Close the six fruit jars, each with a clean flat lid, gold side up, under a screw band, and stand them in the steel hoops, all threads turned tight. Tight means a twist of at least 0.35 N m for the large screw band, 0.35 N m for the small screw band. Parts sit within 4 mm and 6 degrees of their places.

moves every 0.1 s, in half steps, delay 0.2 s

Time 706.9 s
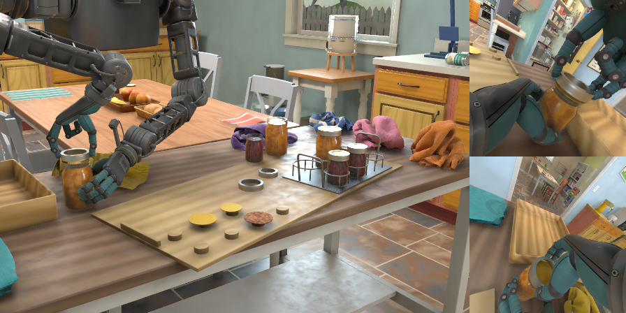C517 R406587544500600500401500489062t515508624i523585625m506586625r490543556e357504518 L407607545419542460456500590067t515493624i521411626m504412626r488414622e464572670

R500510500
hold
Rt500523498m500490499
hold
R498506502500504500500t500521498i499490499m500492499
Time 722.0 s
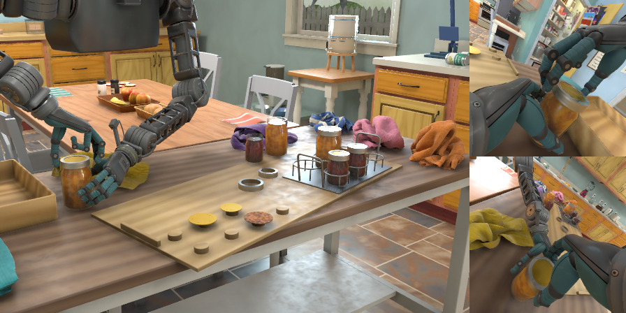C517 R407590543500600500590500544082t516497624i524593626m506594626r490541562e312494543 L407607545419542460456500590088t514506624i521403626m504403626r488402622e464573670

hold
hold
R492500503
R486502504
R488510504
R496514503
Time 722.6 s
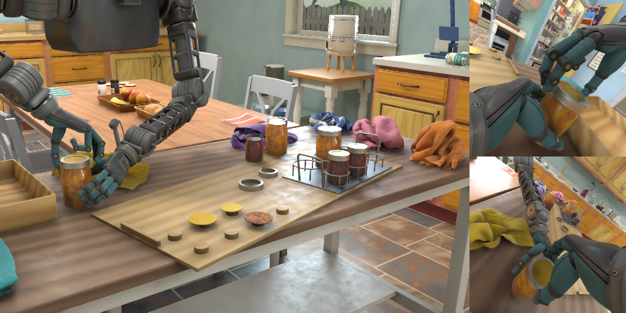C517 R405591544500600500590500544079t515500624i524593626m506594626r490540566e311494544 L407607545419542460456500590086t515504624i521403626m504403626r488402622e464573670

R500510502
R500504500
hold
hold
Rt500506500i500495500m500494500 L521490509
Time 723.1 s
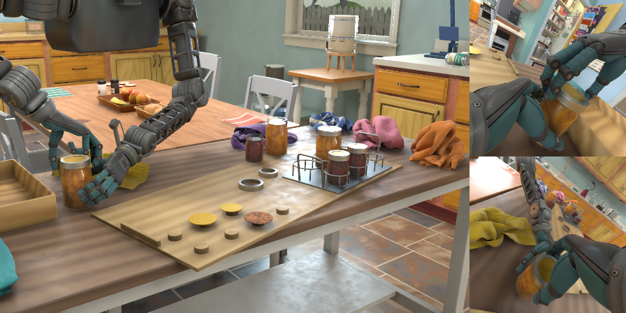C517 R404593544500600500590500544079t515500624i524593626m506594626r490540566e311494544 L407607545419542460456500590086t515504624i521403626m504403626r488402622e464573670

Rt500512500i500489500m500488500 L543476522
Rt500512500i500489500m500489500 L563462536
Rt500502500i499500500m500500499 L569448547
Rt501518499i499495500m500494498r500500498 L556434555
Rt502535495i498486500m500485497r500500497 L539422561e535496566
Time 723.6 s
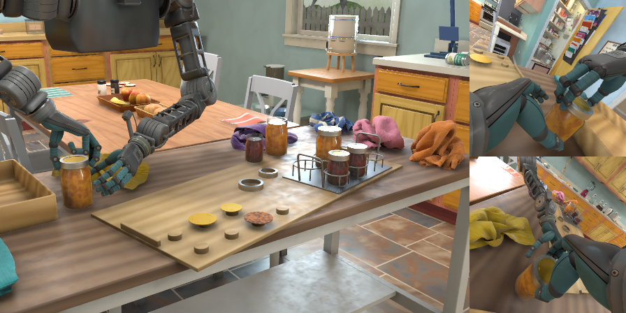C517 R405593544500600500590500544065t515506624i524586626m506586626r490540566e311494544 L419599552419542460456500590086t515504624i521403626m504403626r488402622e474573679

Rt503543491i499479498m499480496e498506502 L523416563e525496565
R500498500r500500497 L519416564e521496562
R500486500t504543488i498475496m500476494r500500497 L517414564500500502500e520494556
R506470501 L515416563e519490552
R535452501500500500500r500501497 L511430549e518490540
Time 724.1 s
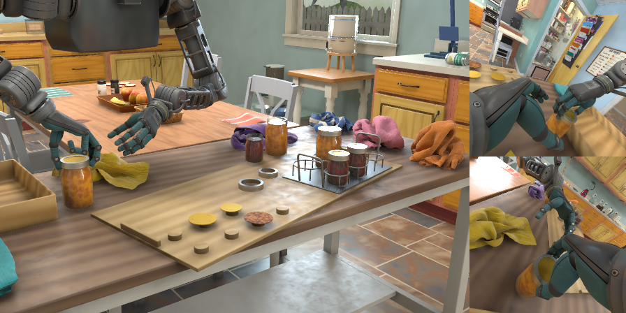C517 R404592544500600500590500544061t515510625i524586626m506586625r490540561e310494545 L427577570419543460456500590086t515504624i521403626m504403626r488402622e481572696

R565438505t504544488i497477497m500477495 L509450535e514492526
R590446508500502500500t503542489i498479497m500479495r500501497 L506474517e510494513
R602462510500504500500t502537492i498482498m500482496 Le505496503
R606472510500508500500t502533494i498484499m500484497r500501498 L500500498
R606472510500510500500t502530495i498485499m500485498
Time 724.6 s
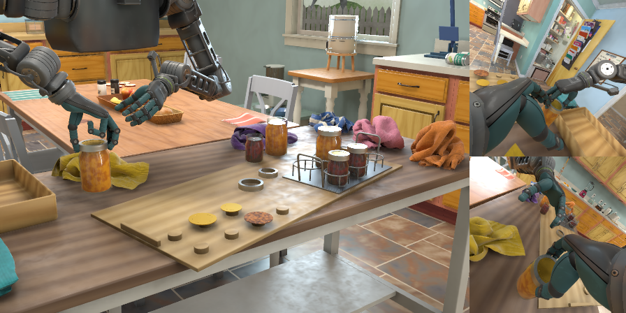C517 R425580546499600500591501542062t515509625i524585626m506585625r490542557e319497536 L429566578419542460456500590086t515504624i521403626m504403626r488402622e483570702

R607472512500510498500t502527496i498486499m500486498r500501499
R607472512500510498500
R607472514500510500500t502529495i498485499m500485497
R605470518500510500500t502536492i498481498m500482496
R606470520500510498500t503543489i498478497m500478495e605504473
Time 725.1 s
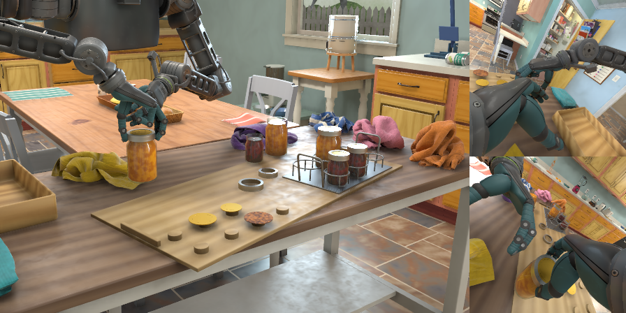C517 R454574550499600500594501534062t515509625i524586626m506586626r490543556e344503522 L429566578419542460456500590086t515504624i521403626m504403626r488402622e484570702

R604472522500510498500t503544488i498477496m500477494e608500481
R604470524500510498500e608504489
R603470528500510500500t502543489i498478497m501478495e604502496
R603470530500510500500t502540491i498480498m501480496e607498503
R601472533498510498500t502535492i498482498m501483496e607498512
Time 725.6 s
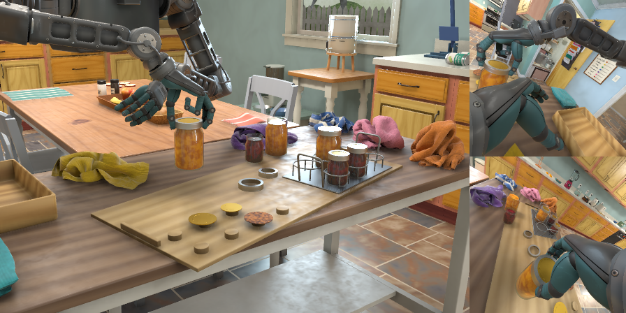C517 R480569556499600501597500526061t515509625i524585625m506585625r490543556e373505517 L429566578419542460456500590086t515504624i521403626m504403626r488402622e484570702

R600470537498510498500t502531495i498485499m500485497e603496518
R600470541500510498500t501527496i498486499m500486497e600494525
R599470543500510498500t501526496i498487499m500487497e599496533
R597470547500510498500t501525496e596494539
R594472550500510498500t502531495i498484499m500484497e597490547
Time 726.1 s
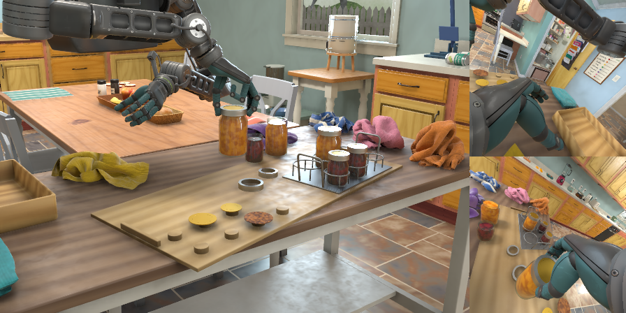C517 R507562567499600500599500516062t514509625i524586625m506586626r490543556e402504523 L429565578419542460456500590086t515504624i521403626m504403626r488402622e484570702

R592472552500510498500t503540491i498480498m500480496e590492552
R592470554500510498500t503543489i497478497m500478495e589490560
R594470556498510498500t503544489e586488569
R594474554498510498500t503543489e583492577
R592480554500508498500t503542489m500479495e578490584
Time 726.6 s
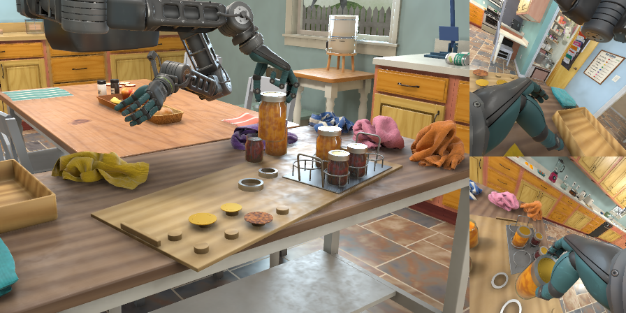C517 R532556581499600500600500507061t514509625i524585625m506585625r490543556e427502538 L429566578419542460456500590086t515504624i521403626m504403626r488402622e484570702

R586506551500510498500t503539491i498480498m501480496e567502588
R577536544500510498500t503537492i498481498m501481496e559520591
R550572527500510500500t502534493i498482498m501483496e540536573
R524590511498510498500t502531495i498484499m500484497e516546544
R508584499498508498500t502529495i498485499m500485497e502554526
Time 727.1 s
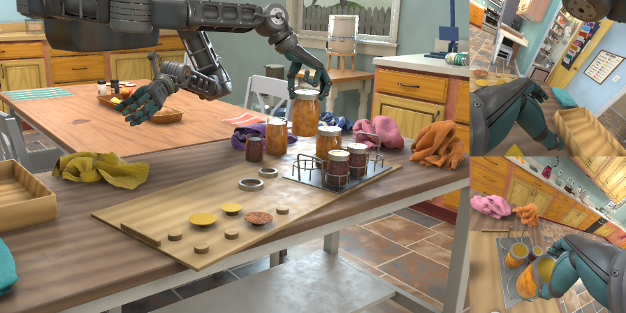C517 R553566595499600501600501497062t514509625i524586625m506586626r490543556e444505561 L429566578419542460456500590086t515504624i521403626m504403626r488402622e484570702

R504562497
R502530500500502498500t502530495
Rt502533494i498483498m500483497
Rt503535493i497482498m500482496
hold
